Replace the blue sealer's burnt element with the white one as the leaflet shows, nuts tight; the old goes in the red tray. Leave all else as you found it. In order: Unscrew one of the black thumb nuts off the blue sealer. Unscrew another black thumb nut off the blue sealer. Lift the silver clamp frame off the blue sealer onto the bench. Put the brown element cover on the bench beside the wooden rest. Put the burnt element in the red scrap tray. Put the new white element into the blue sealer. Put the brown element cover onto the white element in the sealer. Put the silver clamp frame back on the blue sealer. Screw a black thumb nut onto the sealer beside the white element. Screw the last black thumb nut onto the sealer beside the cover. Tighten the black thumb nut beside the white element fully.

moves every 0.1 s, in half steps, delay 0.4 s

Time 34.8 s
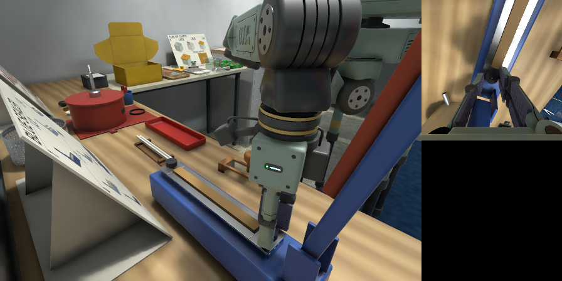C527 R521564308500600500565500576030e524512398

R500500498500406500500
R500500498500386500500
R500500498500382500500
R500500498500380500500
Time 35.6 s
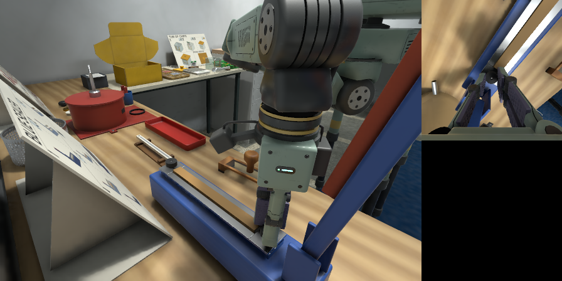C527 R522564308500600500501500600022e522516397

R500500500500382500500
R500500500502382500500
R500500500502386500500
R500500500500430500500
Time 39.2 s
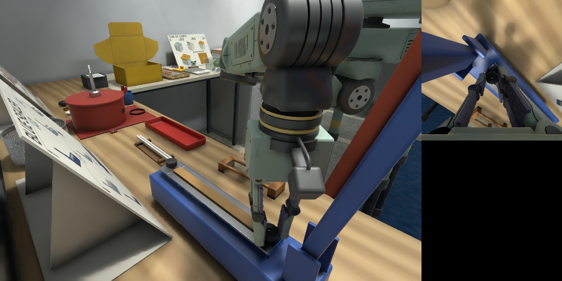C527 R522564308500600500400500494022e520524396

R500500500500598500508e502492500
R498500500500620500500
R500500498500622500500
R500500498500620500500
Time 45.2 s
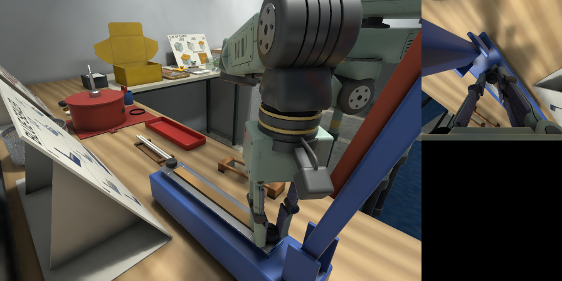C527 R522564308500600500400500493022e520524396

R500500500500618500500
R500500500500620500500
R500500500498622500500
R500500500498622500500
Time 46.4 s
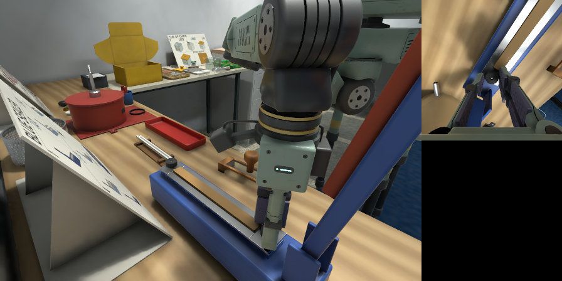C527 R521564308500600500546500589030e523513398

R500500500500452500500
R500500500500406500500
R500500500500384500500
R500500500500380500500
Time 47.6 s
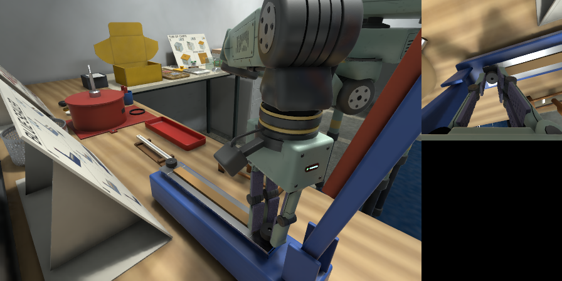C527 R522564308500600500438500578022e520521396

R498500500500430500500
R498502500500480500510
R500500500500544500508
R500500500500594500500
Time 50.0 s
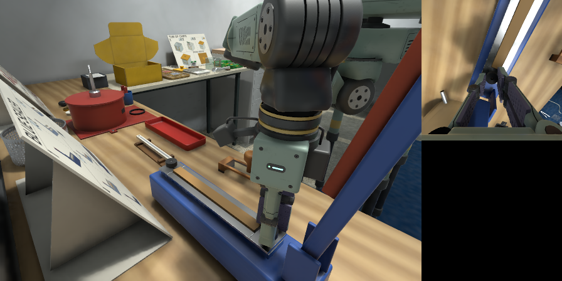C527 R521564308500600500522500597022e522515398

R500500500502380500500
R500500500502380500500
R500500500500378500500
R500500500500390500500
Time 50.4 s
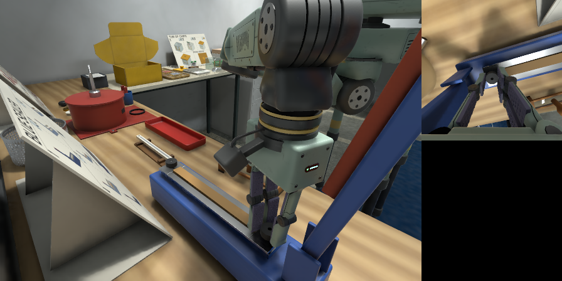C527 R522564308500600500438500579022e521520397

R500500500500430500500
R498500500500476500500
hold
hold
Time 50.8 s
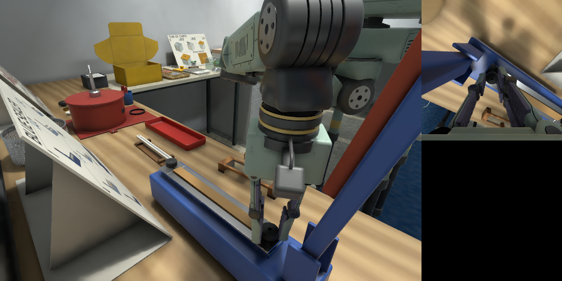C527 R522564308500600500400500503022e520524396

R500500500500550500510
R500500500500598500508
R500500500498618500500
R500500500498620500500
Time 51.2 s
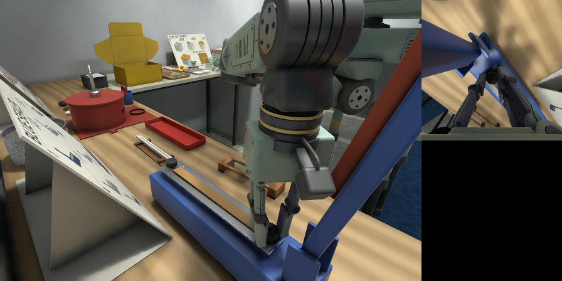C527 R522564308500600500400500492022e520524396

R500500500500622500500
R500500500500622500500e504486501
R500500498500620500500
R500500500500618500500
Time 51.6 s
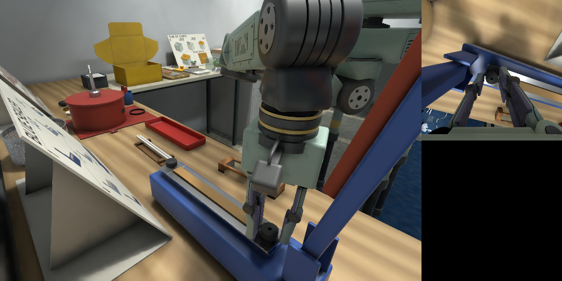C527 R522564308500600500425500566030e520521397

R500500500500620500500
R500500500498622500500
R498500500500622500500
R498500500500612500488
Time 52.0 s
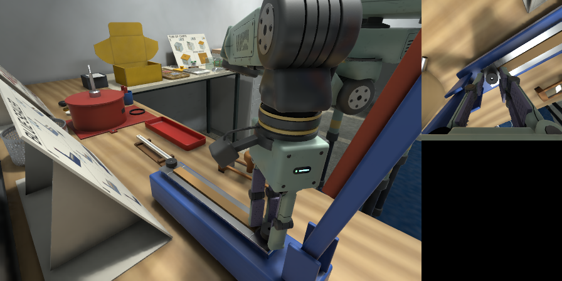C527 R522564308500600500504500600030e522517397

R500500500500570500500
R500500500500516500500
R500500500500452500500
R500500498500406500500
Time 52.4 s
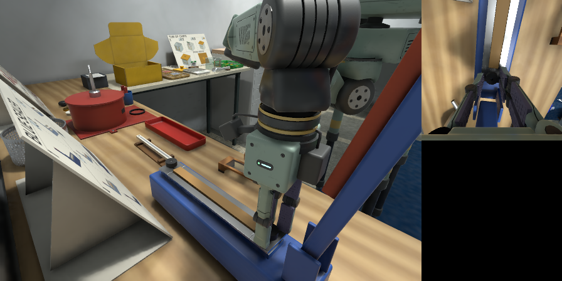C527 R521564308500600500579500562030e524511398

R500500500500384500500
R500500498500378500500
R500500498500380500500
R500500498500382500500
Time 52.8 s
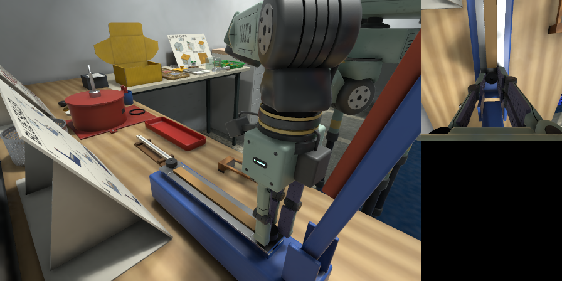C527 R522564308500600500562500579022e523513398

R500500500500380500500
R500500500500382500500
R500500500500378500500
R500500500500382500500e494524491
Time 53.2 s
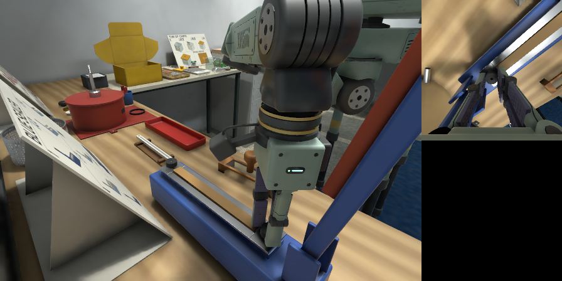C527 R522564308500600500477499597022e521518397

R500500500500382500500
R500500500500390500500
R500500500500428500500
R500500500500478500510
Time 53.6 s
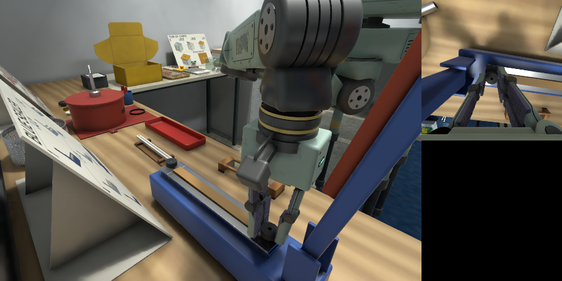C527 R522564308499600500410499544022e520522396

R500500500500544500508
R500500500500594500500
R500500500500616500500
R500500498500622500500
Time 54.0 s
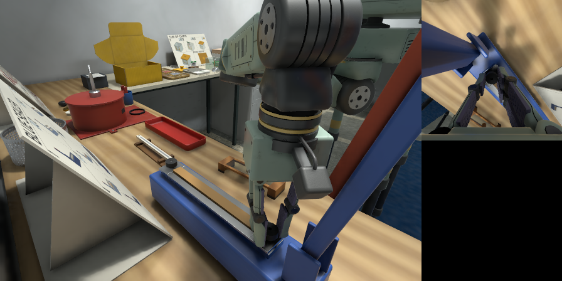C527 R522564308499600500400499494023e520524396

R500500498500622500500
R500500500500618500500e504486501
R500498500498620500500
R498500500498622500500
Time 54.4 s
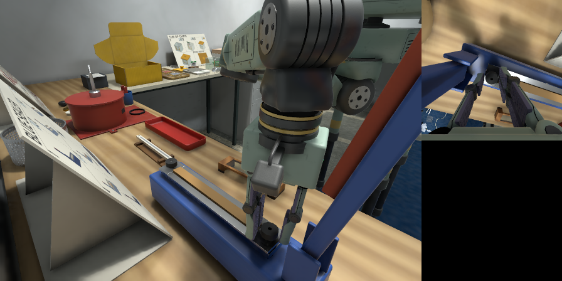C527 R522564308500600500425499566030e521521396

R500500500500624500500
R500500500500620500500
R500500500500622500500
R500500500500610500488
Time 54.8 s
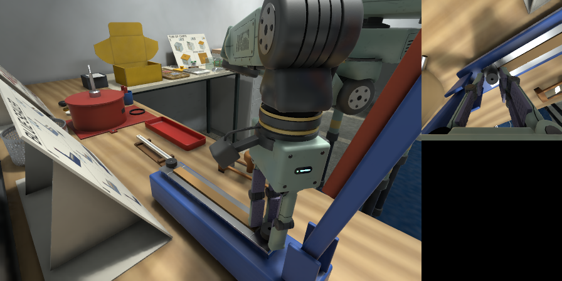C527 R521564308500600500504500600030e522517397

R500500500500570500500
R500498500500516500500
R498500500500452500500
R500498500500406500500
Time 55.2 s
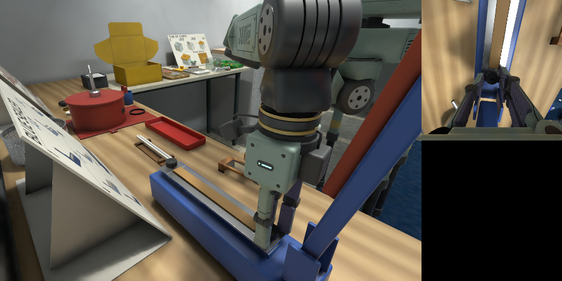C527 R521564308500600501579500562030e524511398

R500498500500384500500
R500498500500380500500
R500496500500382500500
R500496500500380500500e491528496
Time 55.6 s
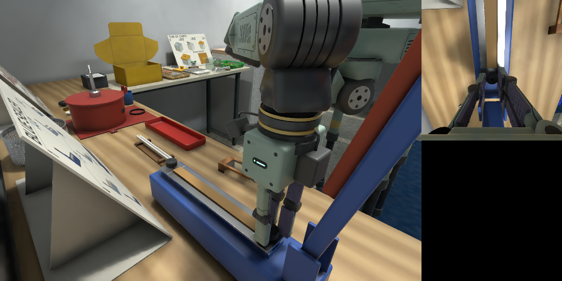C527 R521564308500600501562500579022e523513398

R500496500500378500500
R500496500500380500500
R500496500500380500500
R500494500500378500500
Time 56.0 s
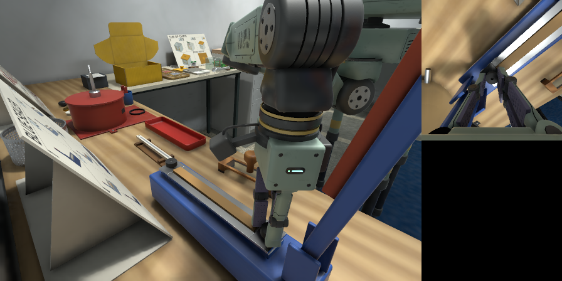C527 R522564308500600500478500598022e521518397

R498494500500382500500
R500498500500388500500
R500502500502428500500
R500500500502472500500
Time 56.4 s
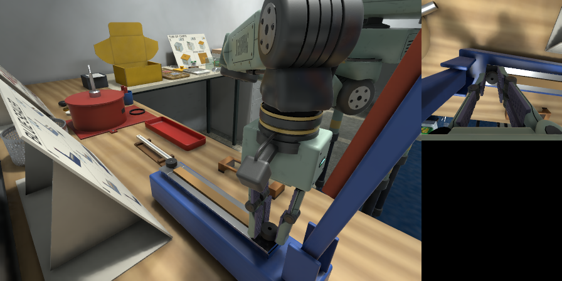C527 R522563308500600500411500545022e520522396

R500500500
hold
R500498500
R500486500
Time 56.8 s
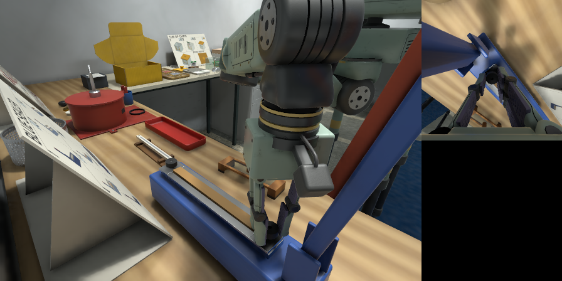C527 R522563308500600501400500493022e520524395

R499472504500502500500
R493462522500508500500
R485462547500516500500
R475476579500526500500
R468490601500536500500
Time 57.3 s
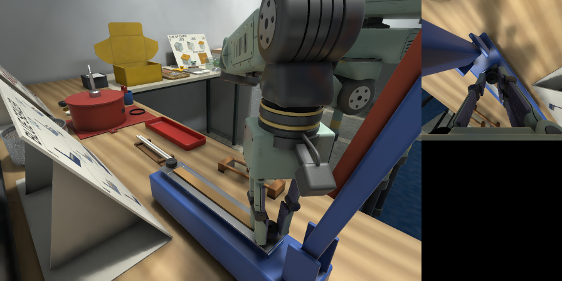C527 R522561308500600501400500493023e520523395

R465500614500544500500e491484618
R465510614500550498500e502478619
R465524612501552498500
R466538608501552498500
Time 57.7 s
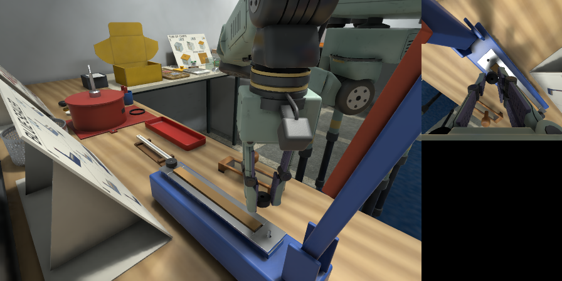C527 R518555321499600500400499508023e518520411

R469560595502550500500
R475578579502546500500
R483588554500538500500
R490586534500530500500
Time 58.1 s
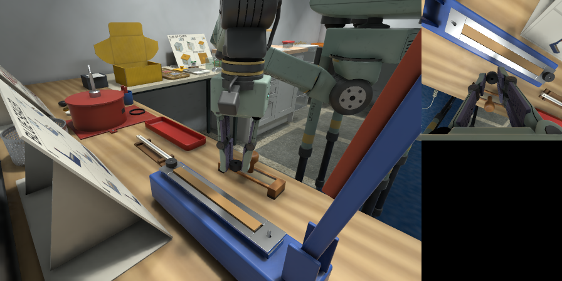C527 R511558345499600500410500543022e519518436

R496568516500520500500
R497548505500510500500
R499532502500504500500
R500522500500502500514
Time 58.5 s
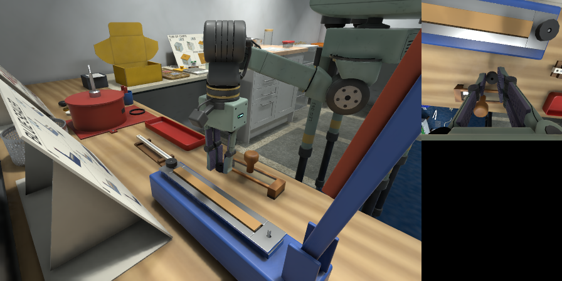C527 R506575360500600500427500569022e520525449

R502512500
hold
hold
hold
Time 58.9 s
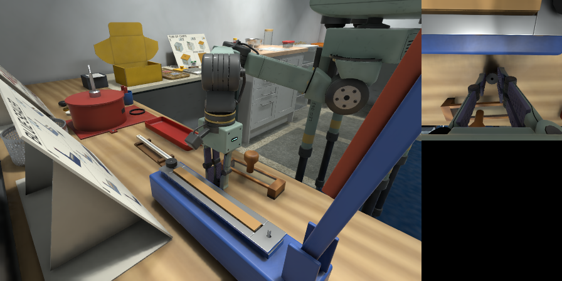C527 R506585361500600500433500574022e520528450

hold
hold
hold
R498482500500504500497
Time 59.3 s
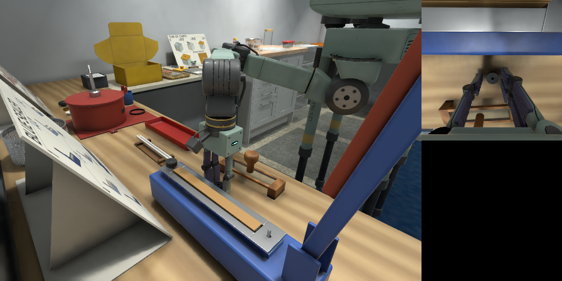C527 R506585361500600500433500574036e520528450

R498460500500514500500
R498438499500542500500
R495424497500572500500
R489422497500590500500
R483430496500596500500
R476438494500598500500e508468482
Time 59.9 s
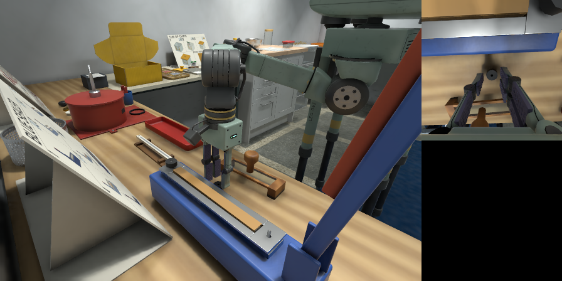C527 R505578361500600500444500583033e521524450

R471446491500596500500e499486480
R462458489500596500500e502480475
R451462488500600500500e498484469
R443476486500598500500e491500463
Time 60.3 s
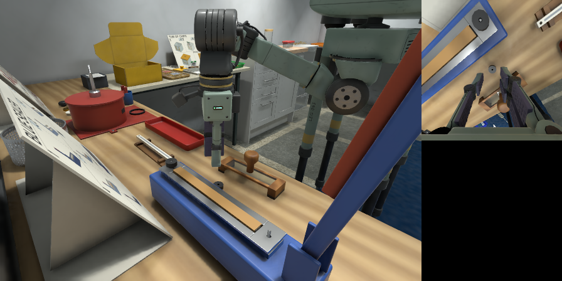C527 R502562360500600500510500599033e524513447

R436488483500596500500e492496461
R436504483500588502500e494496460
R440516484500578502500e495498464
R460528490500556502500
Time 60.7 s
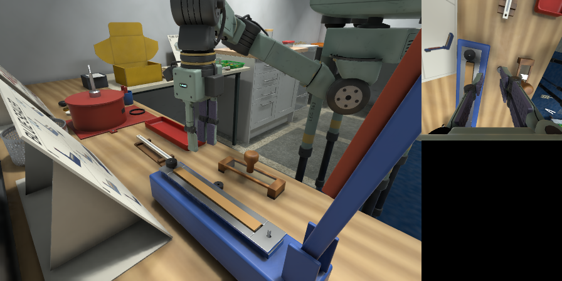C527 R492554358500600500574500567033e523510441

R483528496500530502500
R496520499499512502500
hold
hold
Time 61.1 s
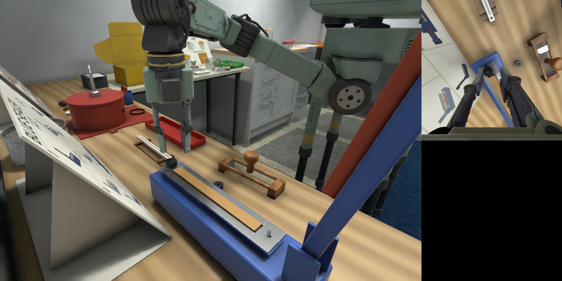C527 R480557355501600500598499518033e522510433

R500498500500500500500
hold
hold
hold
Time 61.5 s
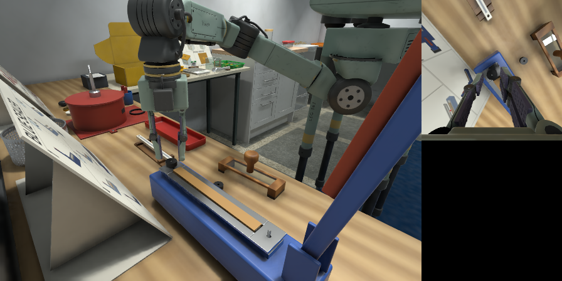C527 R480560355500600500599500512033e522511434

R500510498500500500497
R500518498
R500522498
R500518500
R502512501
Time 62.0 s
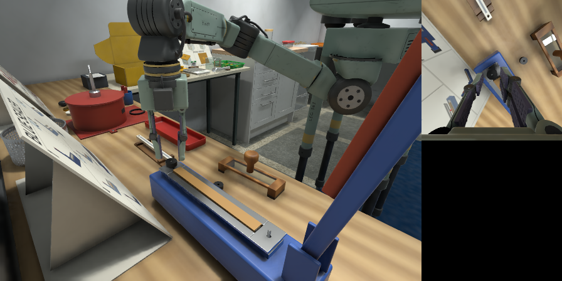C527 R479560355500600500599500512033e521511434

hold
R500500500
hold
hold
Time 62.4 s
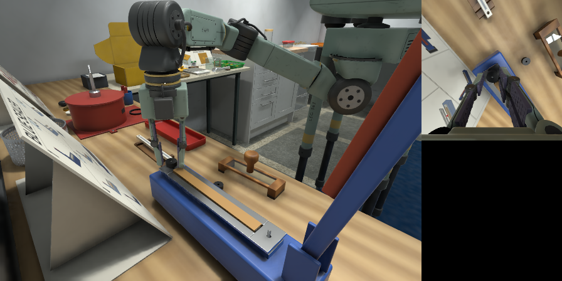C527 R480564354500600500599500512030e521513434

hold
R500500500500500500482
hold
hold
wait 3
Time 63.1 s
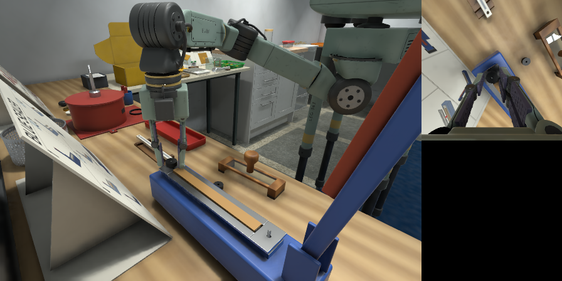C527 R480564354500600500599500512029e521513434

hold
hold
R500500500500474500500
R500500500500426500500
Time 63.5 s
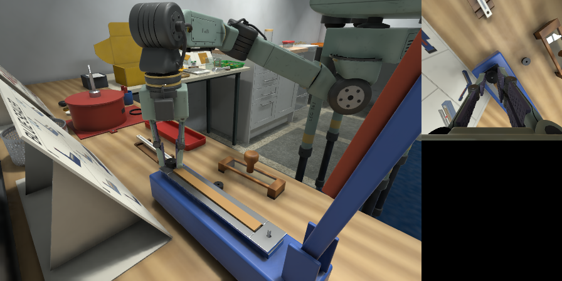C527 R480564354500600500599500512022e521513434

R500500500500392500500
R500500500500382500500
R500500500500380500500
R500500500500380500500
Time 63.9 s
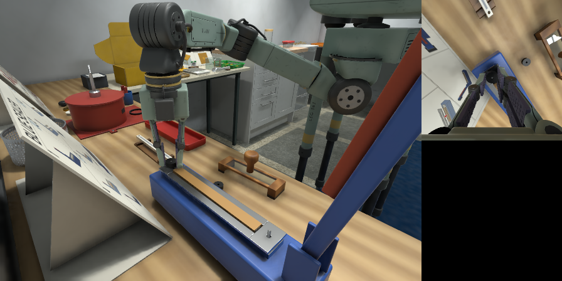C527 R480564354500600500596500527022e520514434

R500500500500382500500
R500500500500380500500
R500500500500378500500
R500500498500378500500
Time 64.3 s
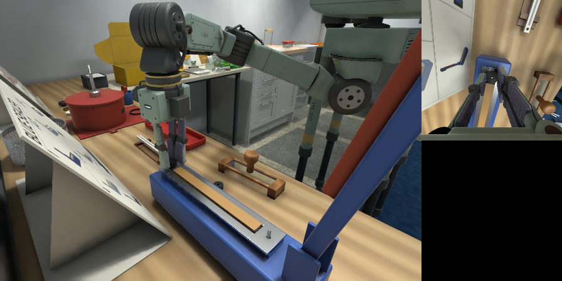C527 R480564354500600500541500591022e519519435

R500500498500378500500
R500500498500380500500e500502498
R500500500500380500500
R500500500500380500500
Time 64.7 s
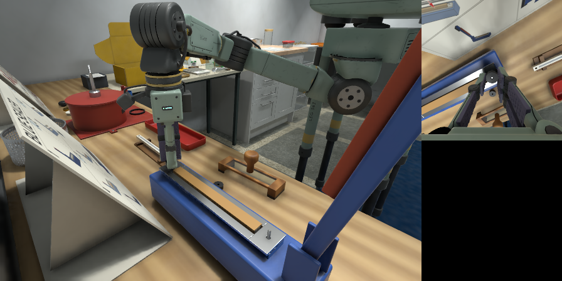C527 R480564355500600500455500590022e517523434

R500500498500380500500
R500500498500380500500e504488501
R500500498500380500500
R500500498500380500500
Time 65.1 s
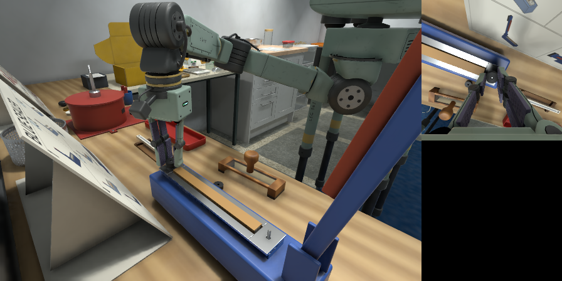C527 R480564355500600500402500522022e517524434

R500500498500380500500
R500500498500378498500e502492500
R500500498500380498500e504486501
R500500498500380500500
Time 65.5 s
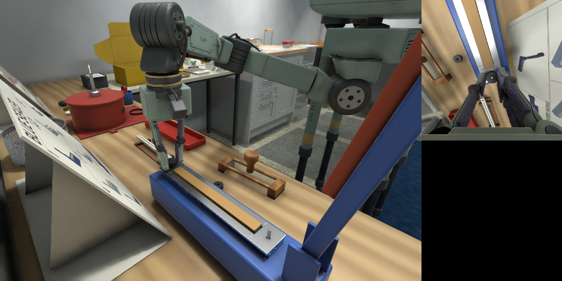C527 R480564355500600501421500438022e517524434

R500500498500380500500
R500500498500380500500
R500500498500404500500
R500500500500452500500
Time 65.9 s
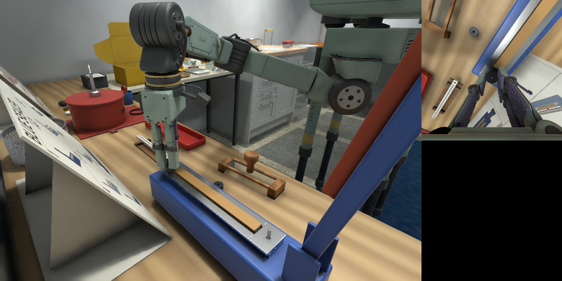C527 R480564355500600500499500400022e517524434

hold
hold
R502500500500550500510
R502500500500600500509
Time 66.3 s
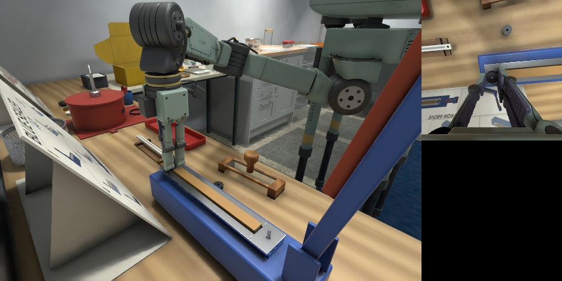C527 R479564355500600500567500426022e516526434

R502500500500620500500
R500500500500620500500
R500500500500620500500
R500500500500618500500
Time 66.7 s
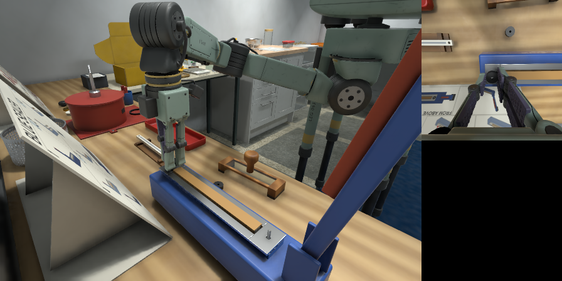C527 R480564355500600500549500413026e517525434

R500500500498618500500
R500500500498620500500
R500500500500620500500
R500500500500622500500
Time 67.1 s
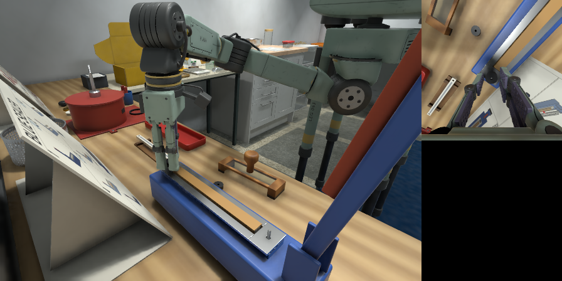C527 R480564355500600501463501407032e518521434

R500500500500620500500
R500500500500622500500
R500500498500620500500
R500500498500622500500e502494501
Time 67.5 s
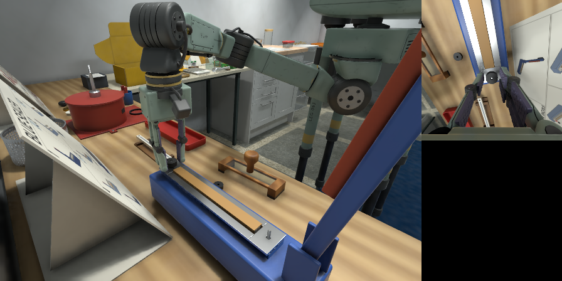C527 R480564355500600500405500469031e519517434

R500500500500622502500
R500502500500620502500e500500502
R500500500500622500500e500502502
R500500500498620500500
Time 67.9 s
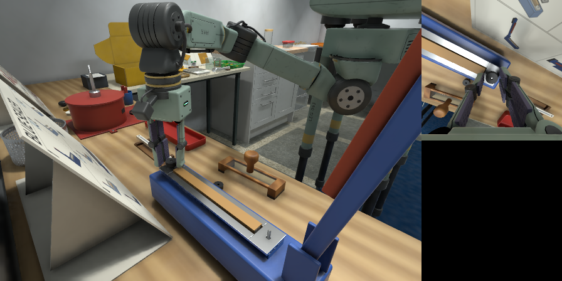C527 R480564354500600500417500555031e521513434

R498498500500620500500e499506502
R500498500500618500500
R500502500500622500500e500500500
R500500500500622500500e500500500
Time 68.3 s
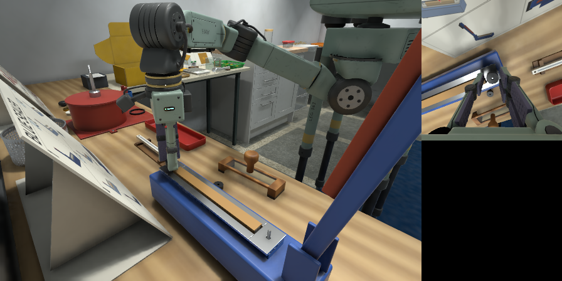C527 R480564354500600500491500600031e521512434

R500500500500622500500
R498502500500612500487e506486499
R500500500500568500500
R500500502500514500500
